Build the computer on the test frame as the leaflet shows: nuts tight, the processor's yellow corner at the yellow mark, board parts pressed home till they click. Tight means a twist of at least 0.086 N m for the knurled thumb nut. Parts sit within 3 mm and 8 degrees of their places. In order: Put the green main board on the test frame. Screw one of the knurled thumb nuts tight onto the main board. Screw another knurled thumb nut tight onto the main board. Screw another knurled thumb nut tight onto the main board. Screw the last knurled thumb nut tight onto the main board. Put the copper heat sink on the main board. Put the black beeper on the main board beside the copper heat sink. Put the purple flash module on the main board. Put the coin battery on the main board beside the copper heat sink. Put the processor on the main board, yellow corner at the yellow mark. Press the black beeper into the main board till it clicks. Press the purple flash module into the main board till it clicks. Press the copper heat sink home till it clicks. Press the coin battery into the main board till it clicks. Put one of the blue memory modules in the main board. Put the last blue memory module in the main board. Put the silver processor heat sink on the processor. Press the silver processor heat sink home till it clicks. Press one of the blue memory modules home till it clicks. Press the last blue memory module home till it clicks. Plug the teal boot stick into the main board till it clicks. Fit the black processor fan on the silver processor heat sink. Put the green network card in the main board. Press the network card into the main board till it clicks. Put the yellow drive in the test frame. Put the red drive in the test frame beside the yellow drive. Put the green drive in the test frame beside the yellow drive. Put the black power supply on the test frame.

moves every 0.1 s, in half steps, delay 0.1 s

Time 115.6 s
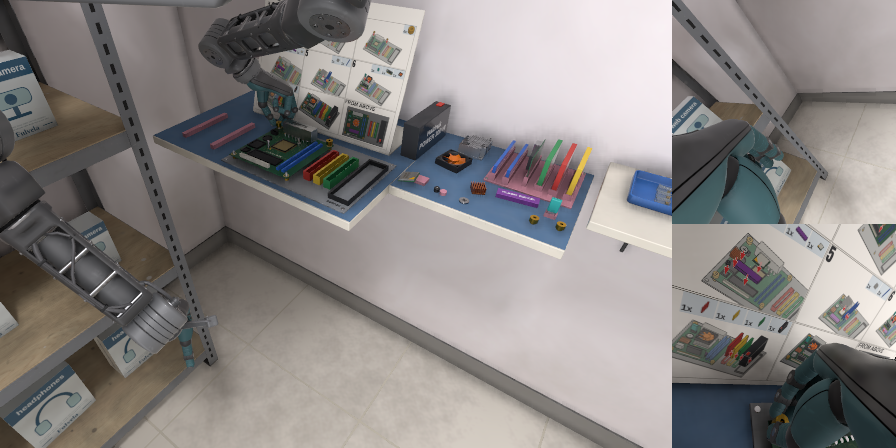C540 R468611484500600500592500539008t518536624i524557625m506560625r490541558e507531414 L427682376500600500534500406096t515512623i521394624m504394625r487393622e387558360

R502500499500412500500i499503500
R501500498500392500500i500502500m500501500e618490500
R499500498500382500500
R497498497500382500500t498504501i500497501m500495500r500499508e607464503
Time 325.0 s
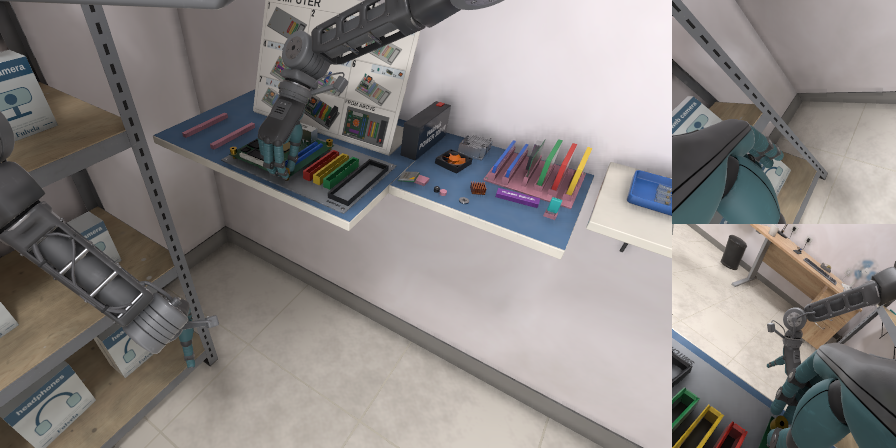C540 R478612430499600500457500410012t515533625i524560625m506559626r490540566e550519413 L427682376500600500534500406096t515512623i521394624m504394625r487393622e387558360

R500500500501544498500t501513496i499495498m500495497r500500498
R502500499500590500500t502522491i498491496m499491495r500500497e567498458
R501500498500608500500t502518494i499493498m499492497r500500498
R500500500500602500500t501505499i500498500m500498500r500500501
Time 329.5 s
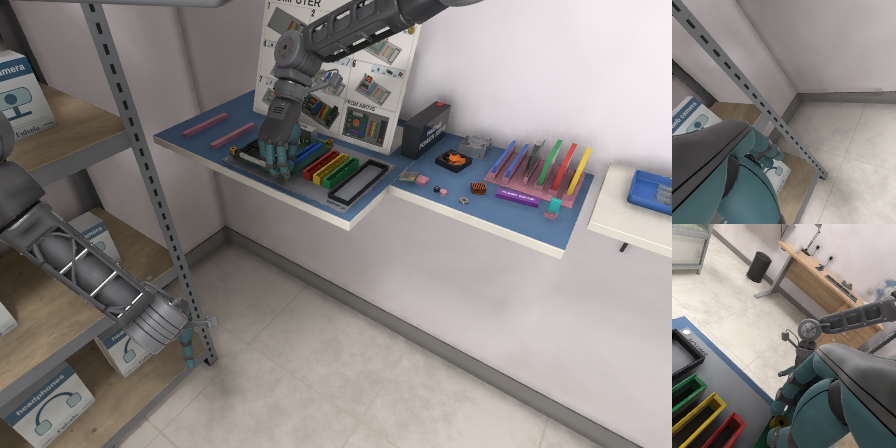C540 R478612430499600500452500412011t515533625i523559625m506559625r490540566e552518412 L427682376499600500534500406096t515512623i521394624m504394625r487393622e387558360

R500500500500608500500t502519493m499493496e576496448
R500500500499602502500t502512496i499496498m500496498r500500499
R498498499499580502500t501501499i499502500m500502500r500500502
R498498499499520502500t500494501i500505501m501505501r500500503
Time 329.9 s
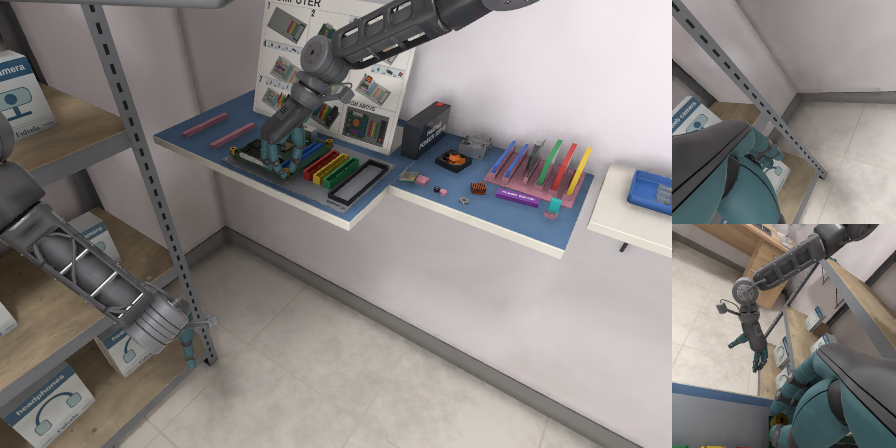C540 R478612430500600500407500463007t515536624i524558625m506558624r490540563e565517402 L427682376500600500534500406096t515512623i521394624m504394625r487393622e387558360

R498500499500456500500t500493501i500505501m500505501
R496500501500410500500t501494501i501505501m500505501e442504549
R498500499500392500500t500504500i500495500m500496500
R501498498500398500500m500495500
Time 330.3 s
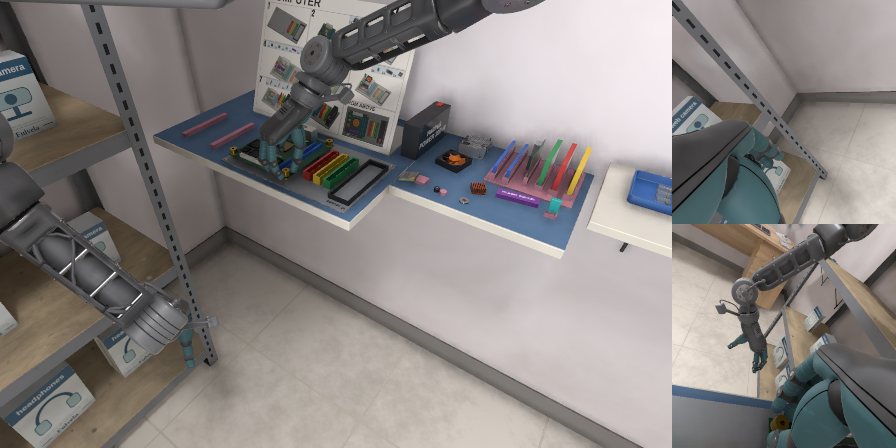C540 R478612430500600500425500434020t515530625i524564626m506564625r490540566e556518410 L427682376500600500534500406096t515512623i521394624m504394625r487393622e387558360

R502500499500420500500t500506500e440496540
R500500500498482499500t500504499i500498499m500500499
R500500500498544499500t501513496i499496498m500497498r500500498
R502500499501588498500t502522491i498490496m499492496r500500497e567500458
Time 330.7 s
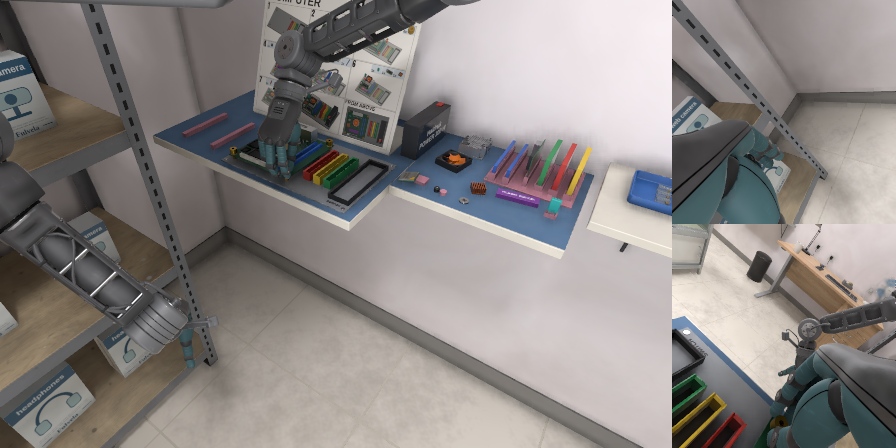C540 R478612430500600500452500412010t515534625i524558625m506559625r490540566e552518412 L427682376499600500534500406096t515512623i521394624m504394625r487393622e387558360

R500500500500606500500t503520492i498491496r500500498
R498500499500604500500t502505499i500498499m500498499r500500501e570490448
R498498499499580502500t501496501i500502500m501502500r500500502
R498498501499518502500t502494501i500505501m501504501r500500502
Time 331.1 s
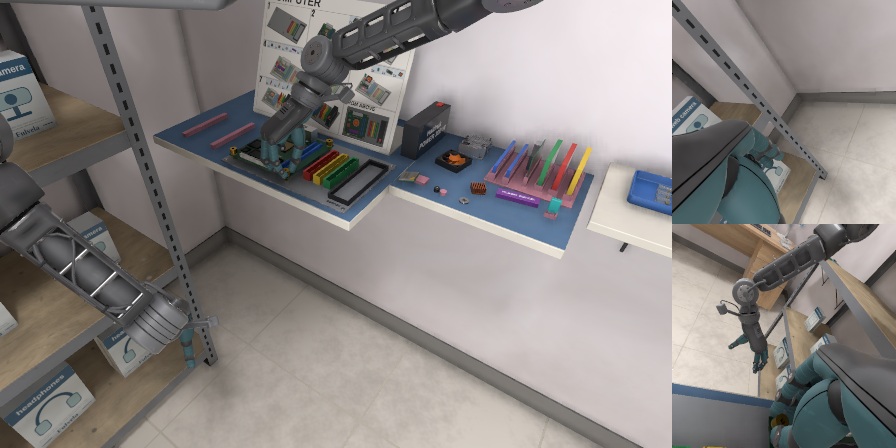C540 R478612429501600500407500464008t513535624i524557625m506559624r490540565e565517402 L427682376500600500534500406096t515512623i521394624m504394625r487393622e387558360

R498500499500456500500t502495500m500504500
R498500499502410501500i500503500e444504547
R500500500500392500500t500506500i500496500m500496500
R500500500500398500500t500506500m500496501
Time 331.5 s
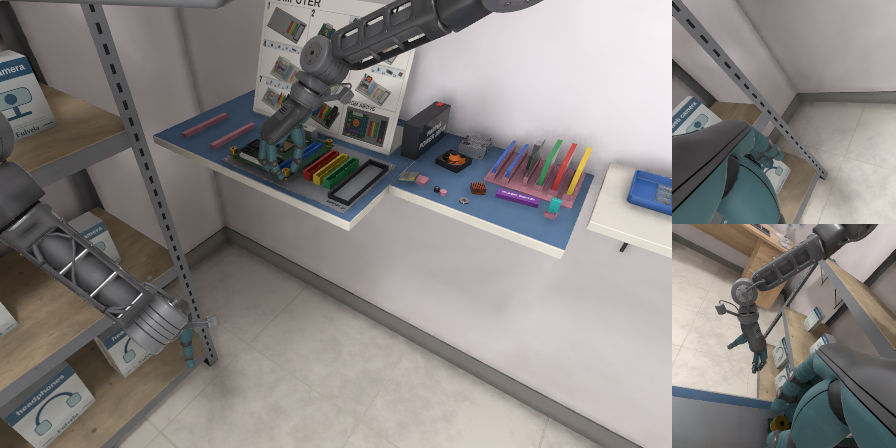C540 R478612429500600500425500434018t515530624i524562625m506563625r490540566e556518410 L427682376500600500534500406096t515512623i521394624m504394625r487393622e387558360

R501500498500422500500t500506500
R501500498498482499500t500503499i500499500m500500499e484496512
R500500500498544499500t501514495i499495498m500496497r500500498
R500500500501588498500t502524490i498490496m499491495r500500497
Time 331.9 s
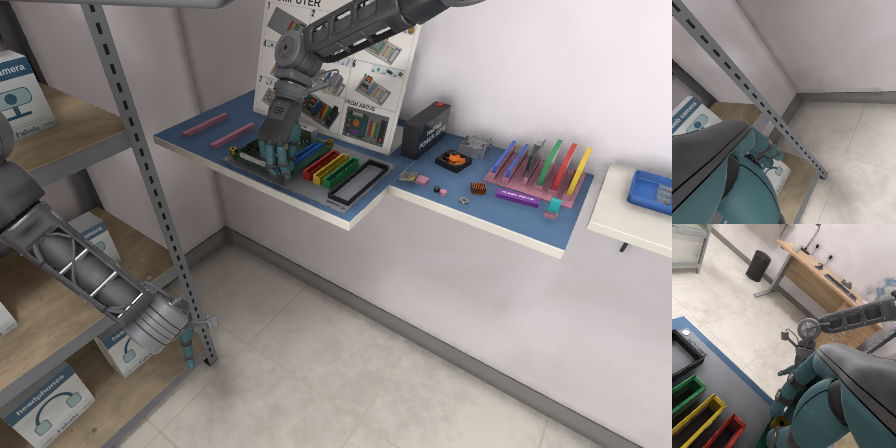C540 R478612430500600500452500412010t516533625i524558625m506559625r490540566e552518412 L427682376500600500534500406096t515512623i521394624m504394625r487393622e387558360

R501500498500606500500t502521492i498491496r500500498e576496446
R498498499500602500500t501505499i499498500m500498500r500500501
R498498501499580502500t503496501i500503501m501502501r500500502
R498498501499518502500t504493501i500505501m501504501r500500502
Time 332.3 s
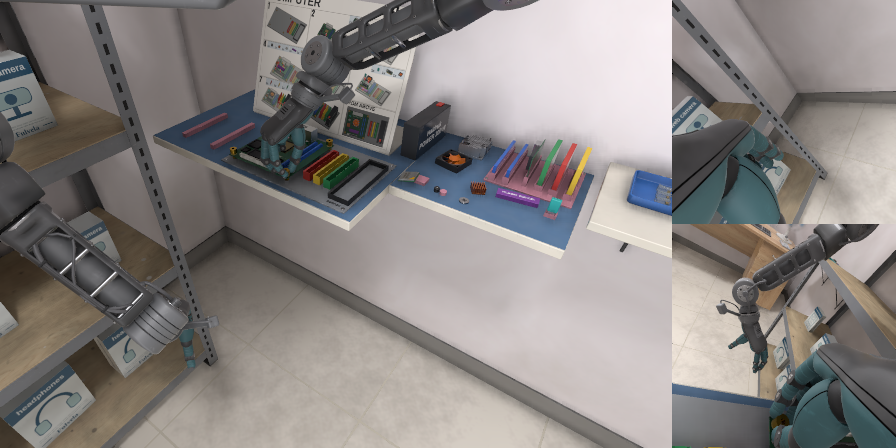C540 R478612429501600500407501464007t512536624i524556625m506559624r490540564e565517402 L427682376500600500534500406096t515512623i521394624m504394625r487393622e387558360

R498500499500456500500t504494501i500506500m500505500
R498500501502410501500e442504547
R501500498500392500500t499506500i500496500m500496500
R501500498500398500500i500495500m500496500
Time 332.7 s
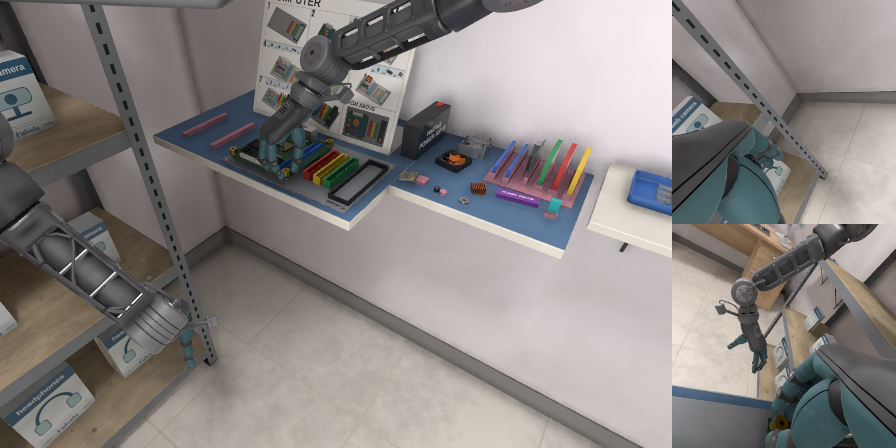C540 R478612430500600501425500434019t516529625i524563625m506564625r490540566e556518410 L427682376500600500534500406096t515512623i521394624m504394625r487393622e387558360

R501500498498422499500i500495500e439498542
R500500500498482499500t500505499
R498500499500542500500t500514495i499495498m500496498r500500499
R501502498501588498500t501523491i498490496m500492496r500500497e566500455
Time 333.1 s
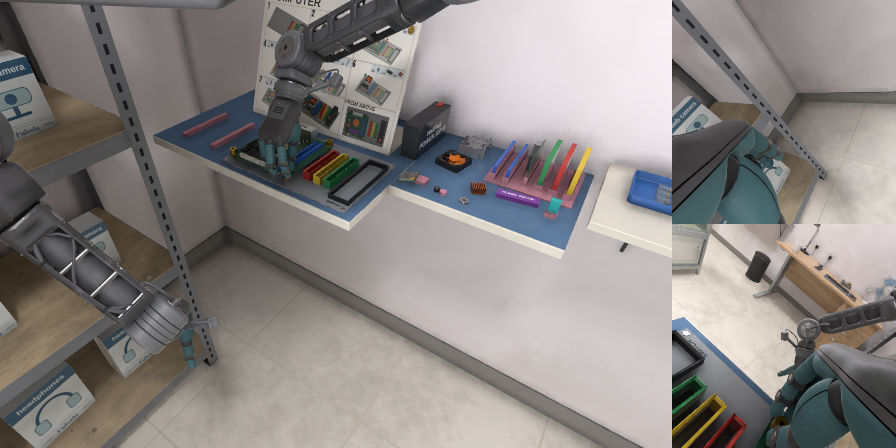C540 R478612430500600500452500412010t516534625i524558626m506560625r490540566e552518412 L427682376500600500534500406096t515512623i521394624m504394625r487393622e387559360

R500500500500608500500t502526489i498488495m499490495
R498500499500602500500t504526489m499489495r500500497e567490449
R498498499499584502500t506526489i497488495m499489495r500500497
R496498501499550502500t508525489i497490496m500488495
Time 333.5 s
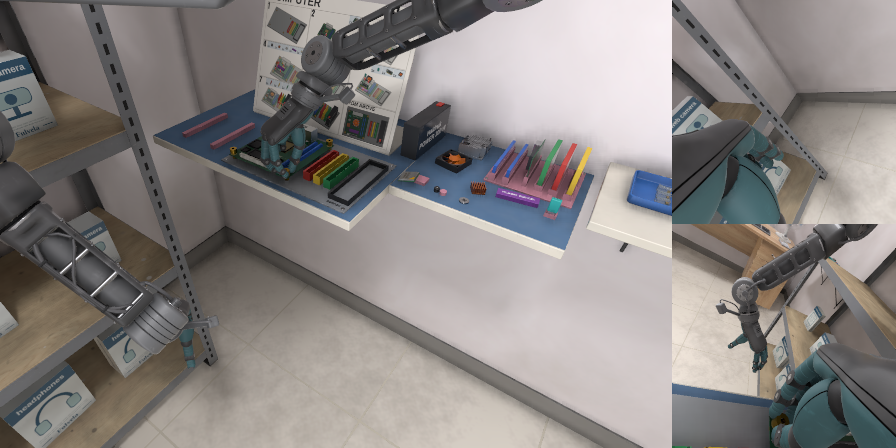C540 R478612429501600500407501464004t511537624i524554624m506559624r490540562e565517402 L427682376500600500534500406096t515512623i521394624m504394625r487393622e387558360

Rt509522491i497492496m500489495r500500497
Rt510523490r500501497
hold
Rt508517494i498494498m499492496
